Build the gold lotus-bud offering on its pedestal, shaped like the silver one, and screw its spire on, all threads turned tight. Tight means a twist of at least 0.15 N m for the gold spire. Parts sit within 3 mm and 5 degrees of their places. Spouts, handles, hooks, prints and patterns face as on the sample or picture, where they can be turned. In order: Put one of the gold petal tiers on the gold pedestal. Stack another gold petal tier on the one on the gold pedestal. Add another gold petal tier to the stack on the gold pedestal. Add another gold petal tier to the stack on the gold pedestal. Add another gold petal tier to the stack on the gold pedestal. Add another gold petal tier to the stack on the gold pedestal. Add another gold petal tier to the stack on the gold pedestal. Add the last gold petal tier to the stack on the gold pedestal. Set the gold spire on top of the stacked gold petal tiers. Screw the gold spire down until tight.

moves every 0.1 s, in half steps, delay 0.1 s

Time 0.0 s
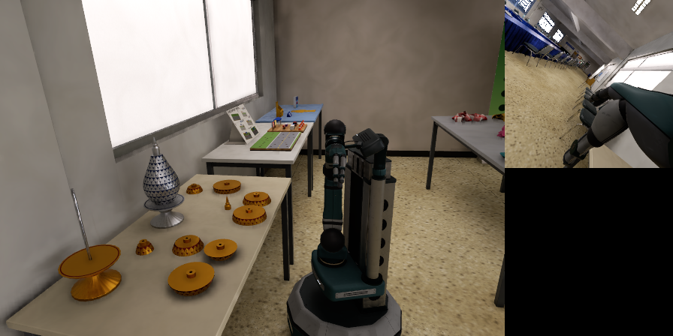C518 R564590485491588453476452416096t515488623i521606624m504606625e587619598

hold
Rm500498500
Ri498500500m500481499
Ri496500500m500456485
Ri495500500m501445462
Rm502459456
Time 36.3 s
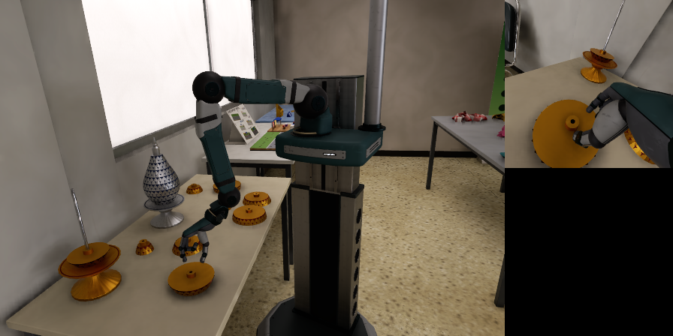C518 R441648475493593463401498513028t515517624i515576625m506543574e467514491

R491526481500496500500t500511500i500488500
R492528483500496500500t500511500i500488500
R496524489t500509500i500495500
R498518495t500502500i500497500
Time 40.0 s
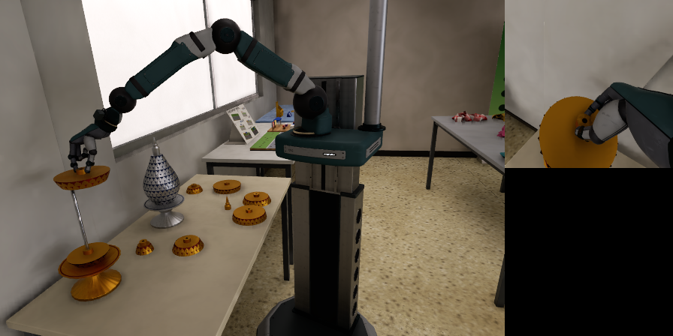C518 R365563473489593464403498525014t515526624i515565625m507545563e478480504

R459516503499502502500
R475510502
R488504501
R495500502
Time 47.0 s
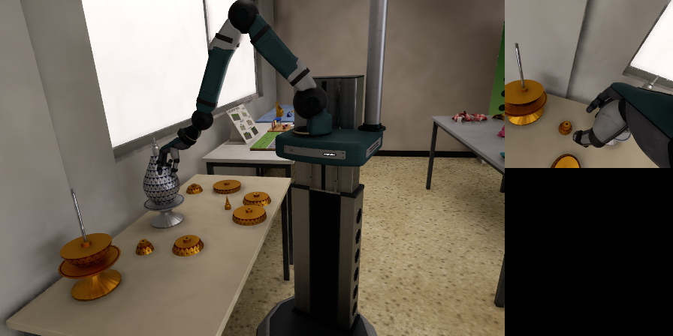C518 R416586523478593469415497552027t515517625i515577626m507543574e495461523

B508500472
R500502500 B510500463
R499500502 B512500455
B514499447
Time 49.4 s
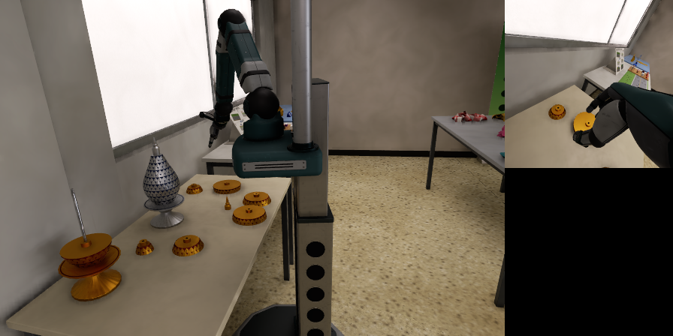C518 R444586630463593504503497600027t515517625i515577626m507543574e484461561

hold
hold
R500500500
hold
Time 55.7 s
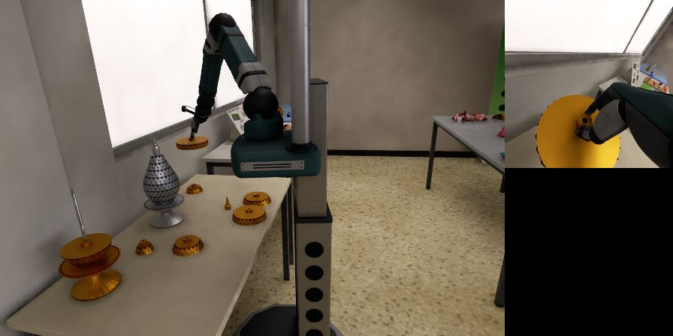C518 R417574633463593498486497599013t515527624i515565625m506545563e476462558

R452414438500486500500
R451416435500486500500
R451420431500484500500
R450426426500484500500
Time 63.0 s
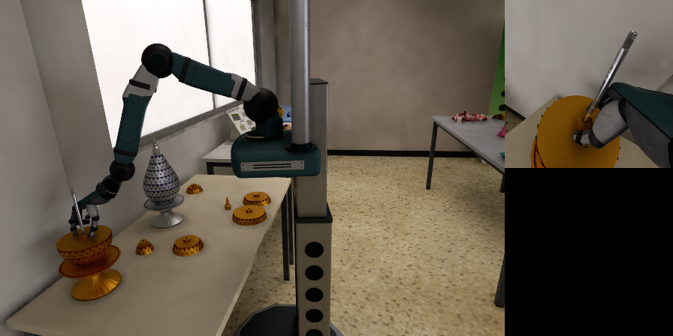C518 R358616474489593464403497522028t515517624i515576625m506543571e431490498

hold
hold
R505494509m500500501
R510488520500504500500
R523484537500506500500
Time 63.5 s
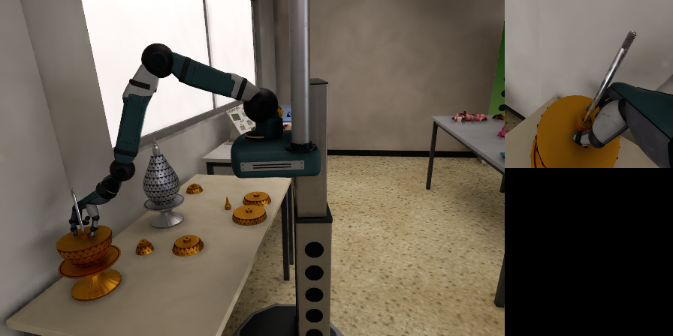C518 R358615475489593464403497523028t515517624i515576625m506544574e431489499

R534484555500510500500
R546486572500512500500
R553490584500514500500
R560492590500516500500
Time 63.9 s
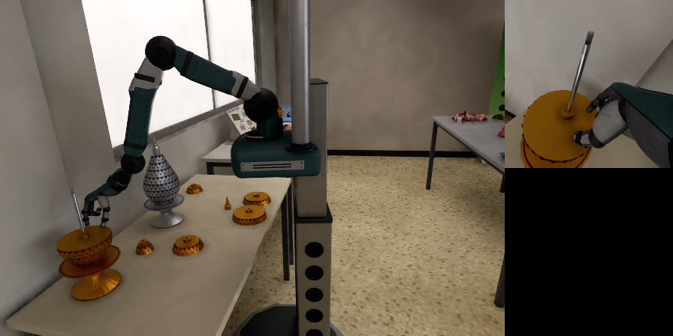C518 R366612487486593465405497530028t515517624i515576625m506544574e434483506

R562496590500518500500
R563498591500520500500
R565500592500520500500
R566504590501520498500
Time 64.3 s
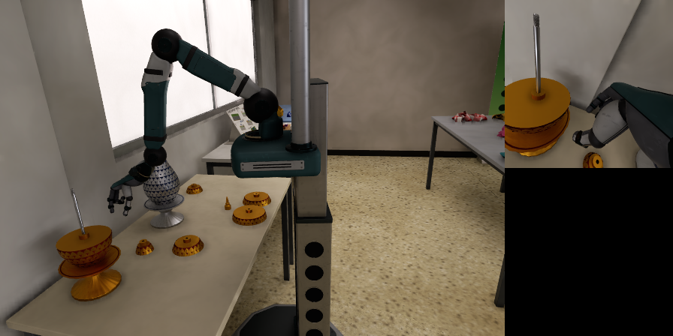C518 R379611506481592467410497543028t515517624i515576625m506544574e437478516

R569508589501522498500
R570514586500522500500
R574520583500524500500
R577524580501524498500
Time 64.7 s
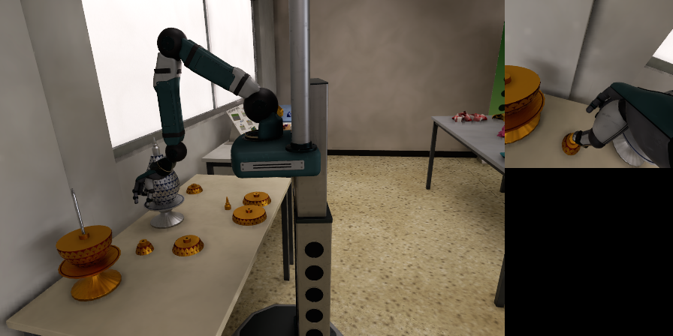C518 R394613524476592470418497557028t515517624i515576625m506544574e437479527

R579530576501524498500
R581536568500524500500
R582540565500524500500
R583542563501526498500
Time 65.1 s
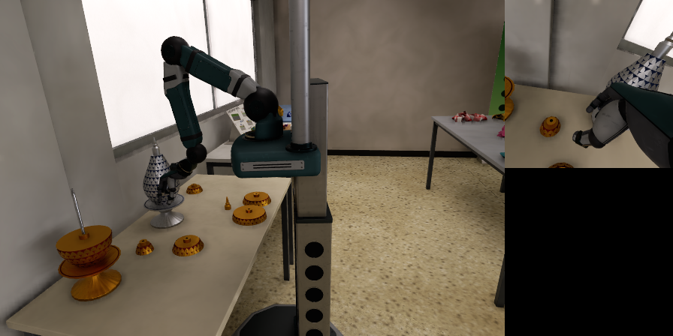C518 R410620539471592475429497570028t515517624i515576625m506544574e435487540

R585542564500528500500
R587540560500530500500
R589536559500530500500
R593534556501532498500
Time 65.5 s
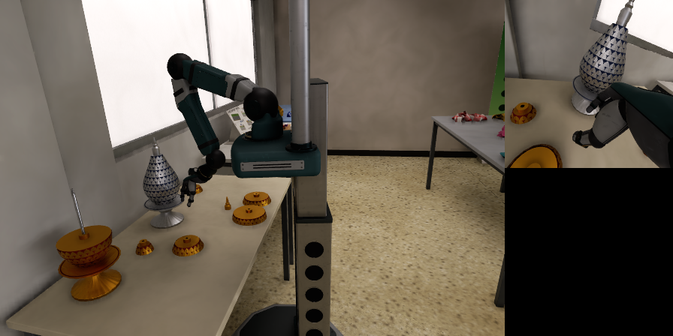C518 R428628551467592481445498583028t515517624i515576625m506544574e437501558

R595532553501534498500
R571522537500526500500
R534510518502512501500
hold
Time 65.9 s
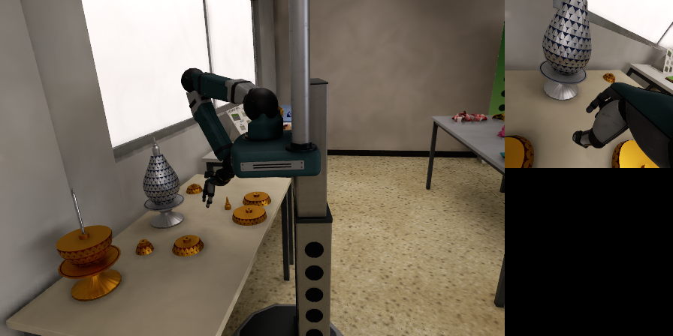C518 R444634560464593488463498593028t515517624i515576625m506544574e444511571

hold
hold
hold
hold
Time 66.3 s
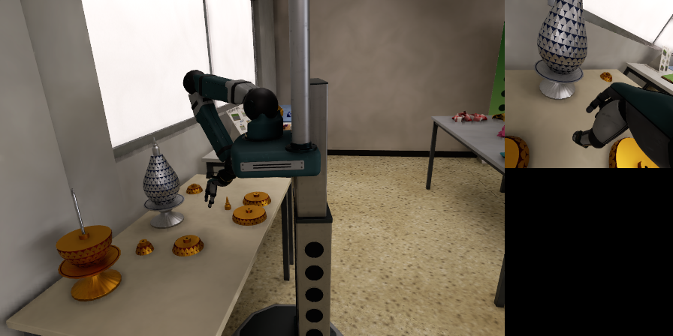C518 R444634560464593489463497593028t515517624i515576625m506544574e444511571

R508508506500504500500
R518516513500508500500
R532526521500514500500
R546534530498522499500
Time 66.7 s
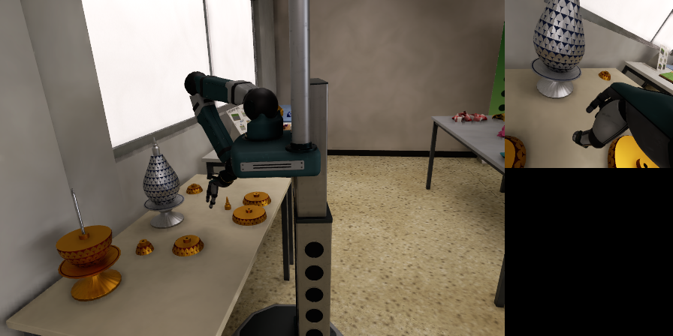C518 R447636562464593490467497594028t515517624i515576625m506544574e446515575

R565538537498530499500
R579536539500534500500
R588528534500536500500
R588516530500538500500
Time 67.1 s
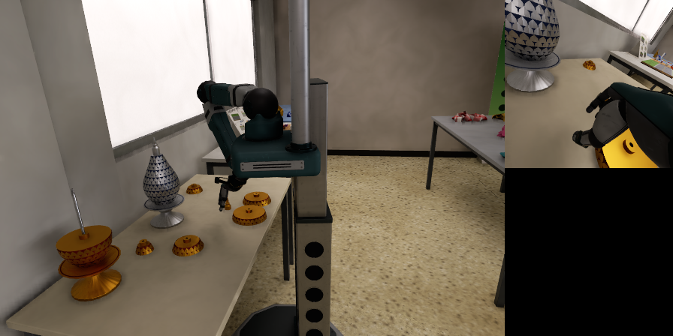C518 R460644570462593498488498599028t515517624i515576625m506544574e461526588

R588508525500538500500
R587506521501538498500
R581504520501534498500
R574502517501532498500
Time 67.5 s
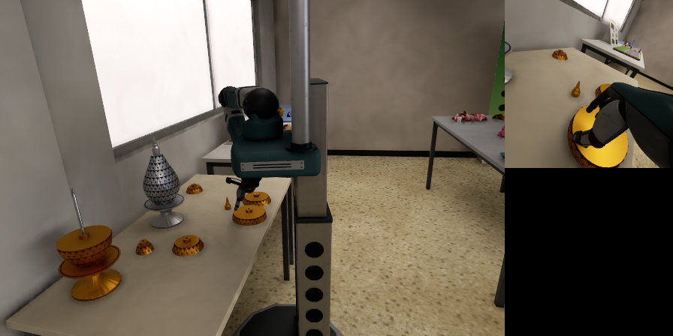C518 R478645575463593508516498599028t515517624i515576625m506544574e482531597

R562500513500528500500
R550500510500522500500
R534502507500516500500
R522502506
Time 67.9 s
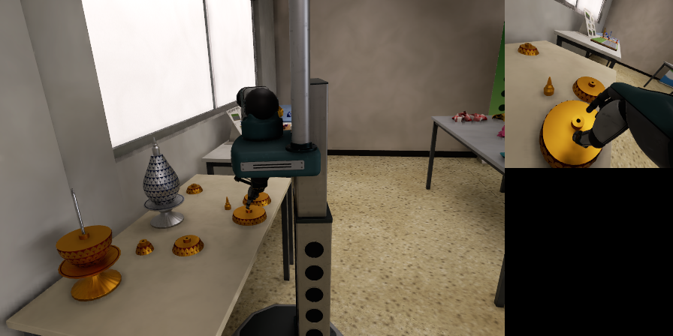C518 R490646578465593515534498594028t515517624i515576625m506544574e496532600

R512500503501504498500
hold
hold
hold
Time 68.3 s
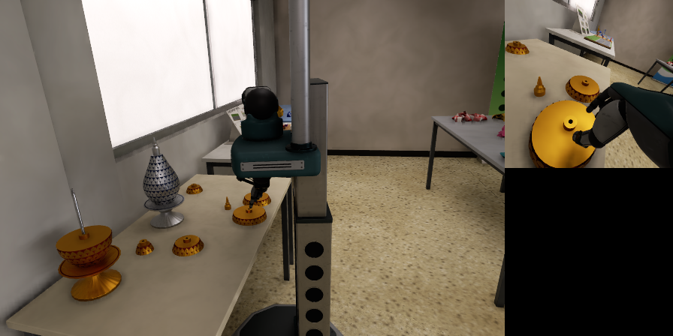C518 R492646578466593516536497593028t515517624i515576625m506544574e498532600

R494506504500498500500
R488512508500496500500
R482520511500494500500
R481524513500492500500t500506500i500494500
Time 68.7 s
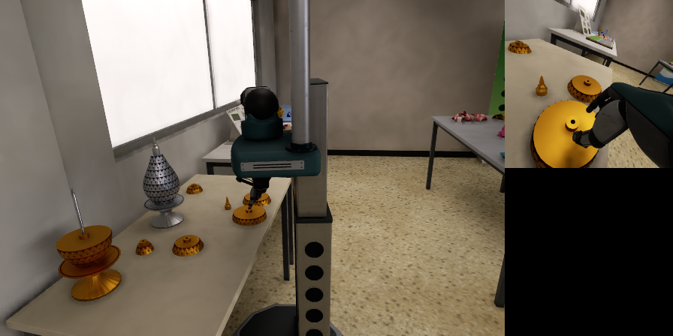C518 R490648580465593515534497594028t515517624i515576625m506544574e496533600

R483528512498492499500t500512500i500488500
R486526511t500512500i500488500
R490524507500496500500t500502500i500497500
R495518502t500507498i501493498m500500498
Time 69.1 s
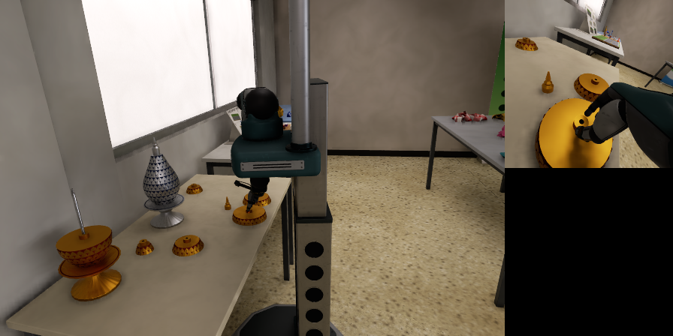C518 R487654582465593513530498595013t515526625i515566626m506544574e492536599

R497512501m500500497
R499508502t501508498i501492498m500500497
Rt501509498i501491498m500500497
Rt501510498i501490498m500500497
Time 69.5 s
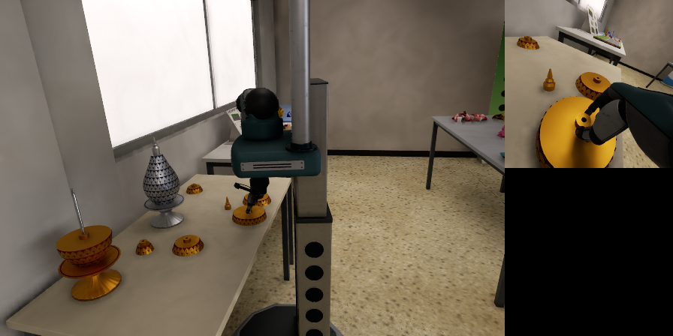C518 R487655582465593513529498596013t515526624i515566625m507544571e492537599

Rt501511498m500500497
Rt502512497i502489497m500500497
R498500499t502513497i502488497m500500497
R494492499500498500500t502514497i502487496m500500497
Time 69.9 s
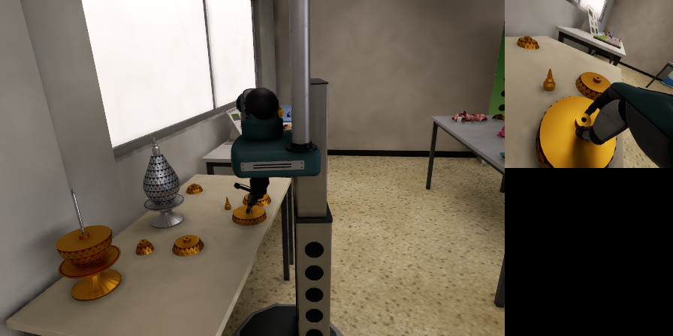C518 R487655582465593513529498596013t515527624i515565625m507544567e492537599

R486482496500494500500t501515497i502486496
R467472489500486500500t501511497i501490497m500501498
R448468483500478500500t501507499i501494499m500501498
R432466475500470500500
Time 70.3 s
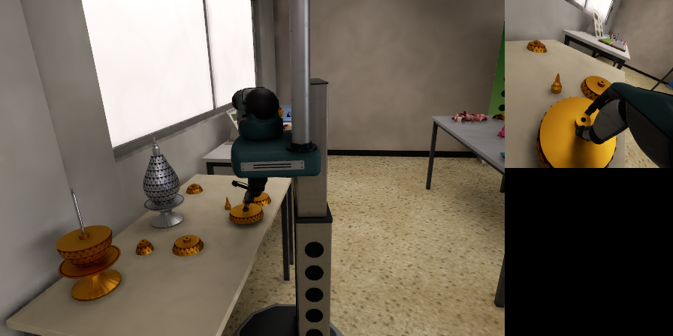C518 R480650580464593509520498598013t515527624i515566625m507545564e484532598

R420466472500466500500t501508498i502491498
R413468469500462500500t501510497i502489497
R410472465500462500500t501512497i502488496
R409472462499462502500t501513497i501486496
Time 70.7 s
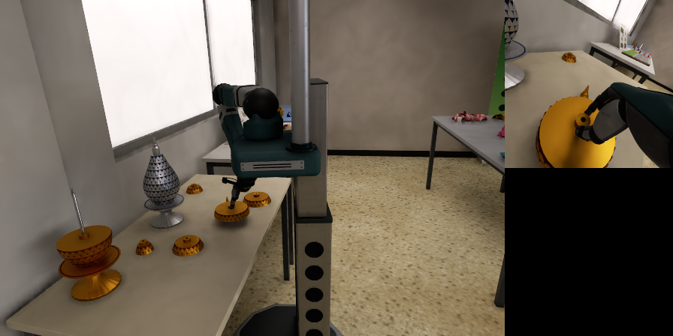C518 R463644573463593500493498600013t515527624i516566625m507545563e463524589

R409470458499462502500t502515496i502486496
R407468453499462502500t502516496i502485496m500500499
R408466446500462500500
R412460442500462500500
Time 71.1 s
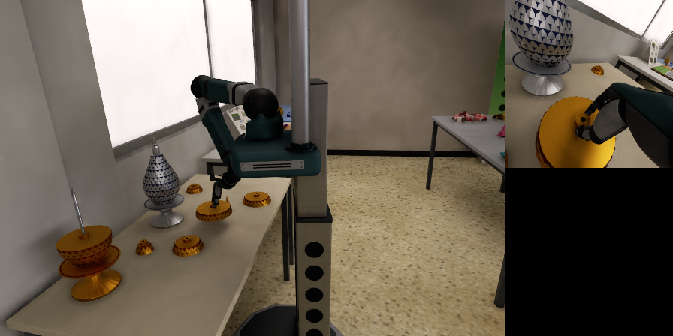C518 R445637564464593489466498594013t516527624i515566625m507545563e445513574

R418454435500464500500
R418450433499466502500
R420446434499466502500
R422442435500468500500
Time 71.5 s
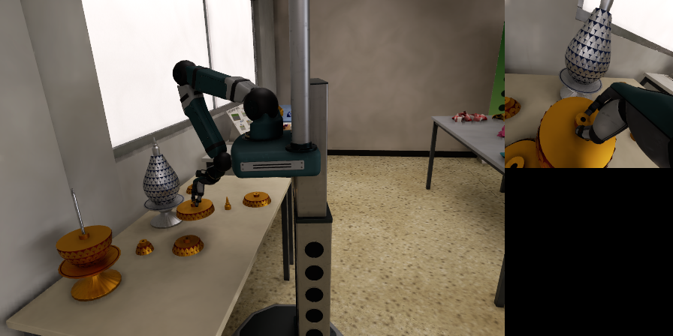C518 R428627550468593481443498582013t516527624i515566625m507545562e436497554

R423440438500472500500
R424436440499474502500
R426432441499476502500
R433426440500478500500
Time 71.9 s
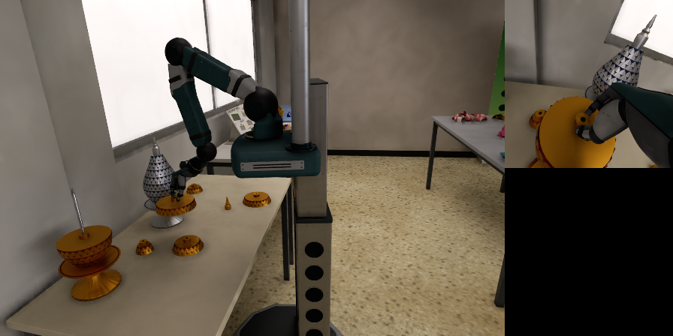C518 R412614538473593475428498570013t516527624i515566625m507545562e440479537

R440422439500480500500
R446418440500480500500
R449416439500482500500
R453414441499482502500
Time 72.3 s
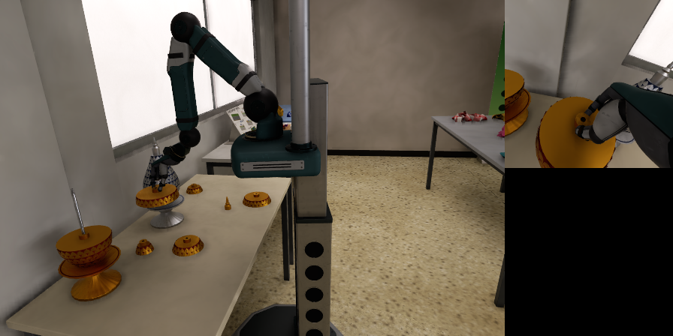C518 R400597526477593471419498558013t516527624i515566625m507545562e452463524

R453414441499484502500
R453412441498484499500
R454412441498484499500
R451416440500484500500
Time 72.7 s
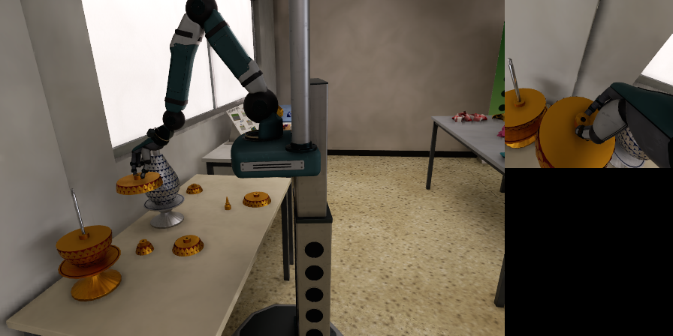C518 R391579514480593469413498549013t516527624i515566625m507545562e467453517

R448422436499484502500
R441432428499484502500
R437446422498484499500
R432464418498484499500
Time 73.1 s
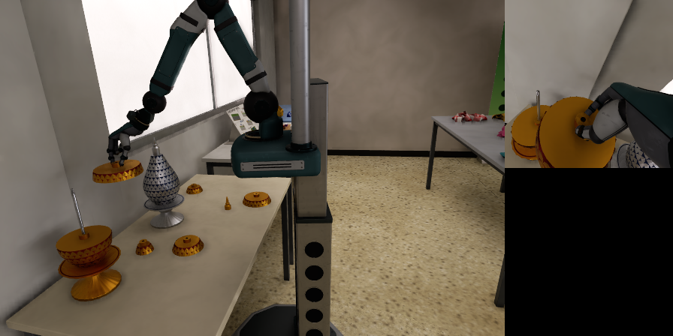C518 R379565500484593466408498538013t516527624i515566625m507545562e472451513

R430480414499484502500
R433496416499484502500
R438506420499486502500t500515496
R449514434500490500500
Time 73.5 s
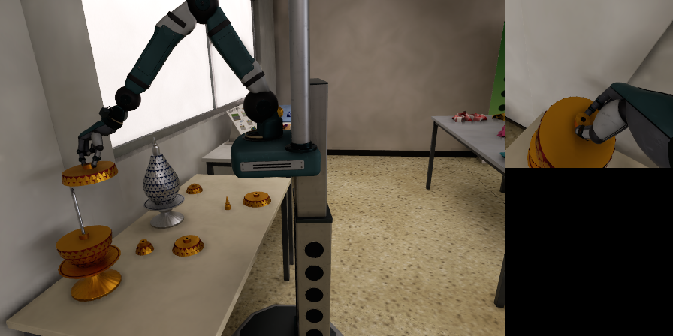C518 R365563483488593465404498527013t516527624i515566625m507545562e463456508

R460516448500492500500
R475512464499494502500
R486508478
R493504490
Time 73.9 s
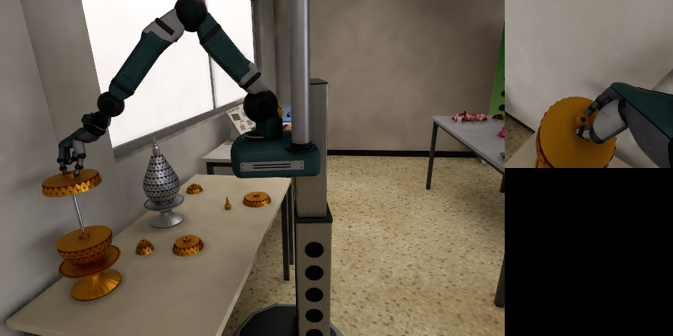C518 R358565475490593464403498523013t515527624i515566625m507545562e457460504

hold
hold
hold
R499506502
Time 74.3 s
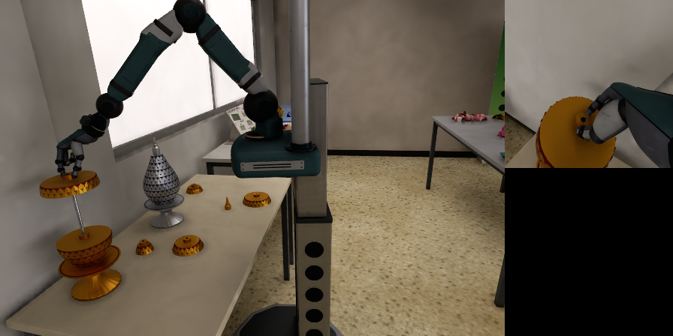C518 R358566474489593464403498523013t515527624i515566625m507545562e457460504

R499514502
R499520502
R501520503
R501518503
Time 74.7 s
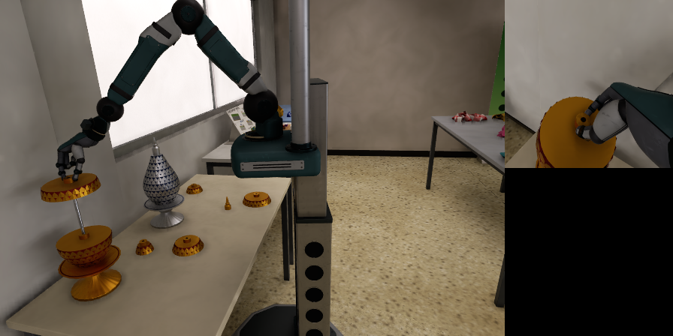C518 R358569475489593464403498523013t515527624i515566625m507545562e455462504

R500516500
R500520500
R500524500
R500534500
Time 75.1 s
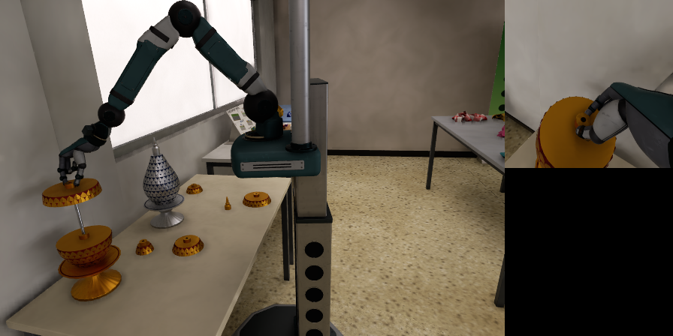C518 R358574475489593464403498523013t515527624i515566625m507545562e452464503

R502542501t502515496
R500554500
R500562500
R500570500
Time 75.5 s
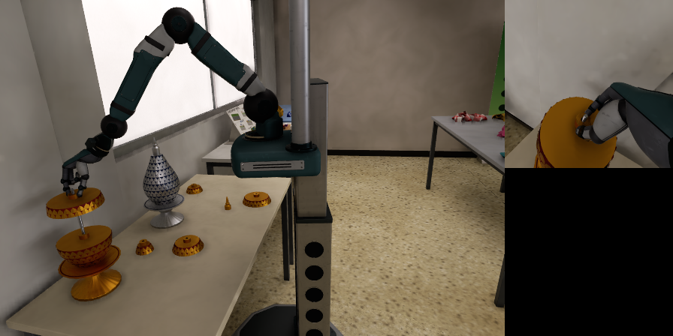C518 R358585475489593464403498523013t515527624i515566625m507545562e446469502

R500574500
R499572502
R499564502
R500554500
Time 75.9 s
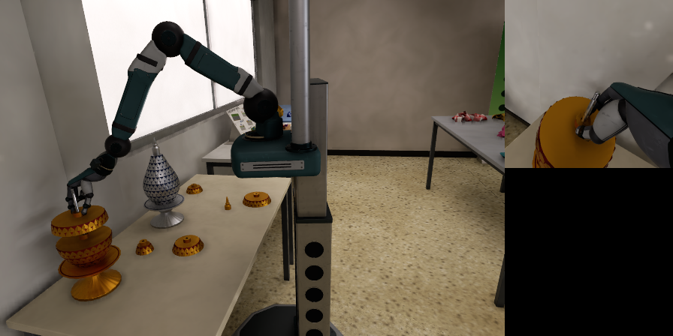C518 R358600475489593464403498523013t515527624i515566625m507545562e438478500

R500544500
R500534500
R500526500
R500516500
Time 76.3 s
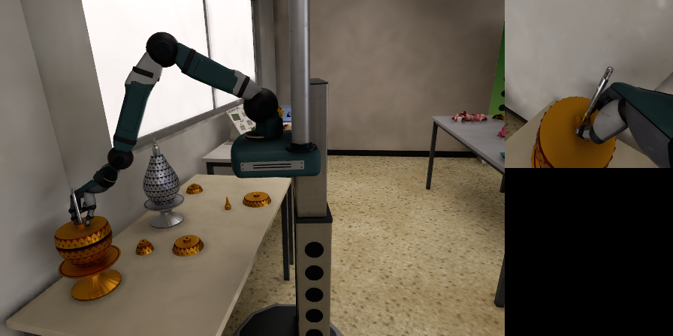C518 R358608475489593464403498523013t515527624i515566625m507545562e435484499

R500510500t502511497i502488497
Rt501504499i501496499
R500502500t500499500i500501500
Rt500497500i500503500
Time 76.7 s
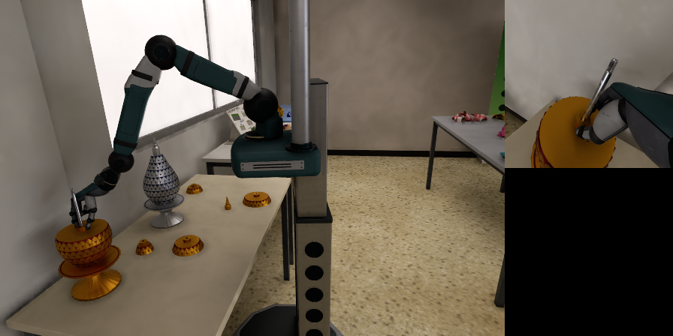C518 R358609475489593464403498523015t515526624i515567626m507545562e434485499

Rt500495500i500505500
Rt500490500i500510500m500499505
Rt500493500i500508500m500499506
Rt501496500m500500507
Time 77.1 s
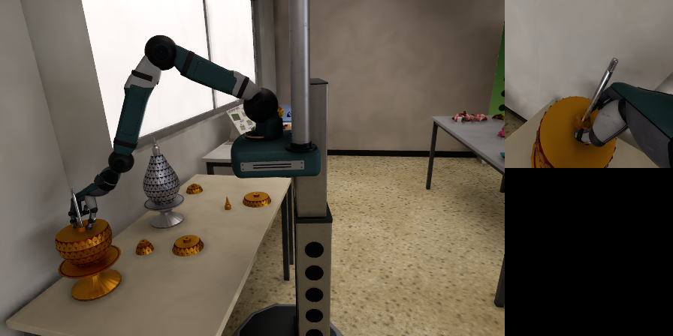C518 R358609474489593464403498523027t514518624i515576626m507544566e434485499

Ri500501500m499500506
Rm499500505
Rm500500504
Rm500500502
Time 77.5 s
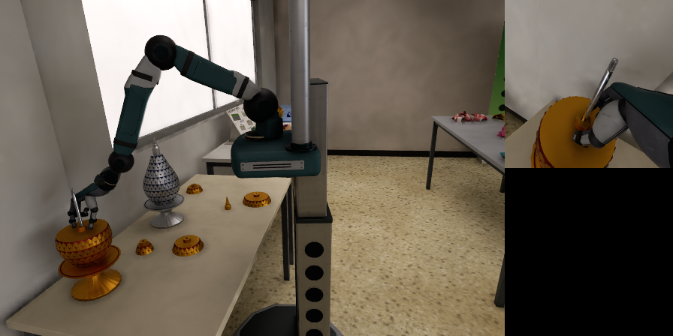C518 R358609475489593464403498523028t515517624i515577626m506544574e434485499

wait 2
R505492509500502500500
R512486521500504500500
R525484540500506500500
R538486555500510500500
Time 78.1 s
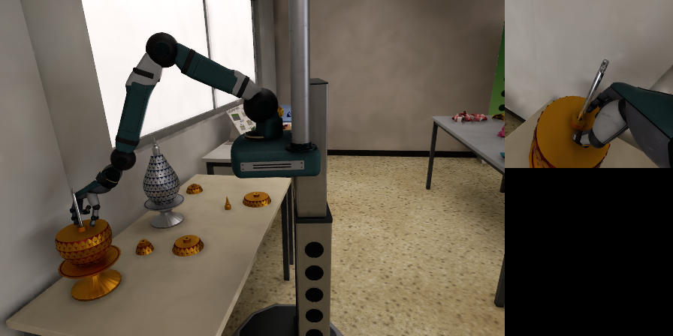C518 R361607479488593464403497526028t515517624i515577626m506544574e435482501

R552488573500512500500
R562490586500516500500
R568494591500518500500
R570500592501518498500
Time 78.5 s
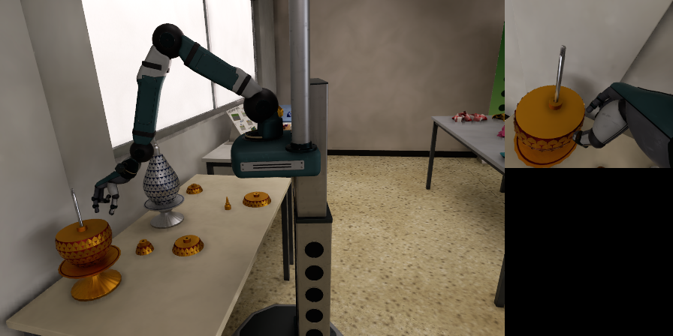C518 R373605496484592465407497536028t515517624i515577626m506544574e439475509

R570506592501518498500
R570508592501520498500
R571514590500522500500
R572518591500524500500
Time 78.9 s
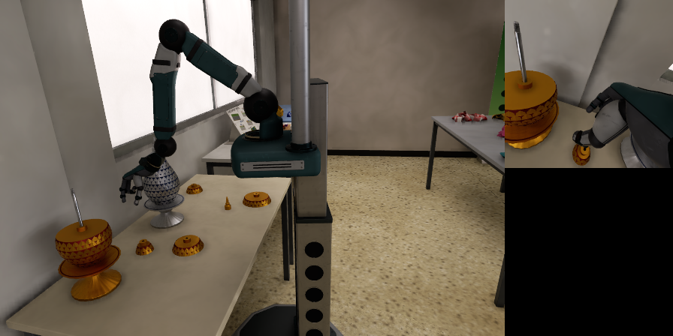C518 R388606514479593468413498549028t515517624i515577626m506544574e441473519

R573524589500524500500
R573530585501524498500
R574534583501524498500
R575538581501526498500
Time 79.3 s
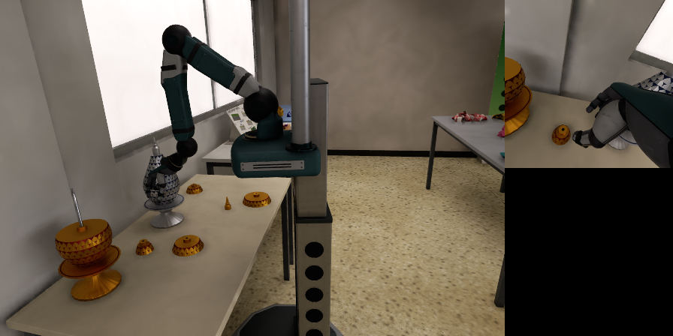C518 R403612532474593472423498564028t515517624i515577626m506544574e440477531

R577540582500528500500
R577542580500530500500
R578540578500530500500
R578538578502532501500
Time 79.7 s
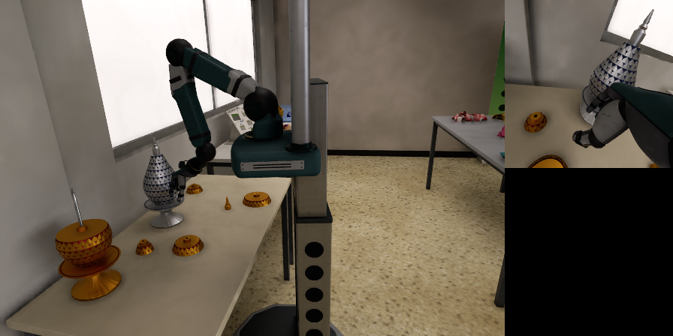C518 R419620548469593478438498579028t515517624i515577626m506544574e438487547

R580534579502534501500
R583532578501536498500
R584528576501536498500
R585528577501538498500
